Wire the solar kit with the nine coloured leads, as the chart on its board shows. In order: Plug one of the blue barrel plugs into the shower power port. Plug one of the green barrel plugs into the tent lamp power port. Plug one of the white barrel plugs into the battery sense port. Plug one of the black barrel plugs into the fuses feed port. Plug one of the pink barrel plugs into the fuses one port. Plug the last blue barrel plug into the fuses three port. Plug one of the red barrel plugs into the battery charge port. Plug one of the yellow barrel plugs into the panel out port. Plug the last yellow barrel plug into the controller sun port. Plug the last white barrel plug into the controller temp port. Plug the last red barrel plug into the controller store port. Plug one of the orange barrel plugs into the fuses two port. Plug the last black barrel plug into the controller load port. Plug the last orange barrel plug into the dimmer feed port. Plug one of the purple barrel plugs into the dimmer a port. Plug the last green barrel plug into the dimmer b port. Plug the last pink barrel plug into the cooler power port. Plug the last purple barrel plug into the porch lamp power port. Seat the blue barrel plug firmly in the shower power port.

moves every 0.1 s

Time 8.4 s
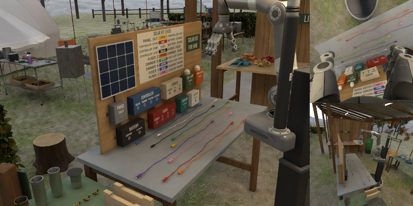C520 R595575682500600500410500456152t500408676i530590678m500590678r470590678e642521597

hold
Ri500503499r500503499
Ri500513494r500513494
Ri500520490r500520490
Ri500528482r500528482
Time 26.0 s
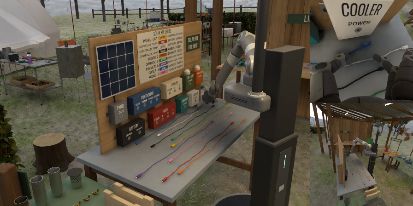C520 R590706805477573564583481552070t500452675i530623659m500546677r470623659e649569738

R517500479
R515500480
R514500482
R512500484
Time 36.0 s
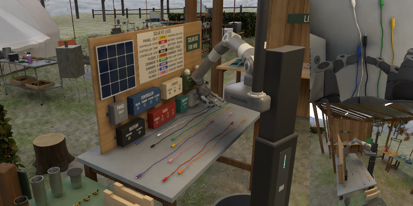C520 R597702804535590526576489436022t500476658i530625657m500522660r470623658e622569738

hold
hold
hold
hold
R500504501500498500500
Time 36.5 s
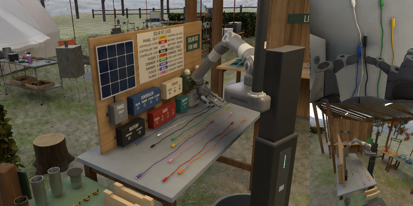C520 R597703804535590526576489436022t500476658i530625657m500522660r470623658e622569738

R501509502500496500500
R503513503500494500500
R503516503500493501500r500501499
R503515502500495501500t500503499i500499501m500496499r500500499
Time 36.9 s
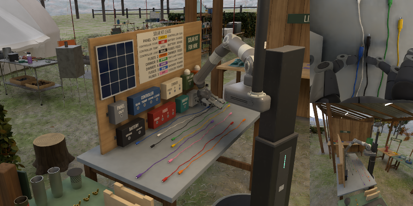C520 R598708806532590529581490442022t500476658i530625657m500522660r470623658e623572739

R502512501t500502500i500499500m500498500r500501499
R501509500t500504499i500498501m500495498r500501499
R500506500t500501500i500501499m500500501r500504496
R500503500t500502499i500502498m500496499r500502498
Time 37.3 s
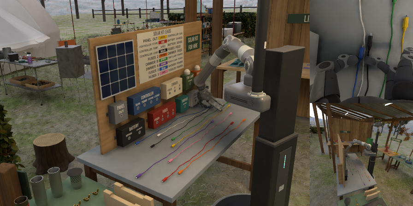C520 R598712806531590529582490444016t500479657i530620661m500518659r470621660e623575740

Rt500500501i500503497m500501501r500505496
Ri500505496r500503497
Rt500504501i500505496m500496501r500504496
Rt500505500
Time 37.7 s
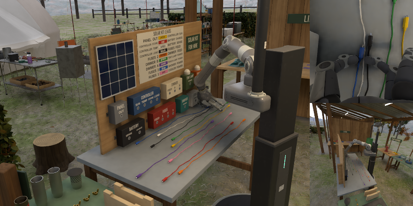C520 R598712806531590529582490444015t500480658i530622660m500518660r470623658e623576740

R500501500
Rt500504500m500495500
Rt500504500m500495500
Rt500499500m500499500
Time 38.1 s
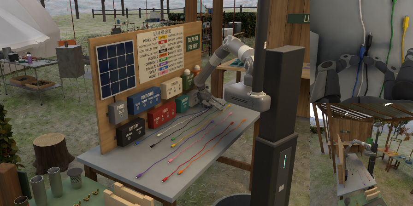C520 R598712806531590529582490444006t500484659i530625657m500513661r470625657e623576740

Rt500505497i500498502m500490495r500497503
Rt500510494i500494505m500482490r500493506
Rt500514492i500493506m500477486r500493506
Ri500492506r500492506
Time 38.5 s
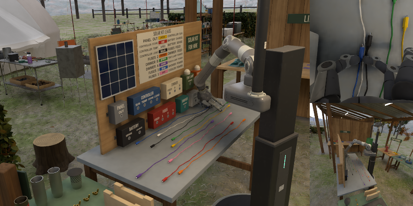C520 R598712806531590529582490444005t500484658i530619662m500513661r470619662e623576740

Rt500514491i500492506m500477485r500492506
R500502500i500492506r500492506
Ri500492505r500492505
Ri500492505r500492505
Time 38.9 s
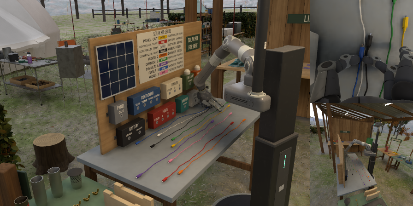C520 R599712806532590529582489444005t500484659i530609669m500513661r470614666e623576740

Ri500492505r500492505
Ri500492505r500492505
Ri500492505r500492505
hold
